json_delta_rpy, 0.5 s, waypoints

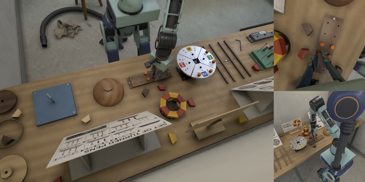R 439 11 862, 0 0 -100, -87 -50 0, 15. Base. Camera 855 -318 1662, -40 22 -89, 34 94 8

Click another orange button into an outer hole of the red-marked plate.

{"arm": {"position": {"x": -0.3, "y": 0.3, "z": 18.4}, "grip": 0.00}}
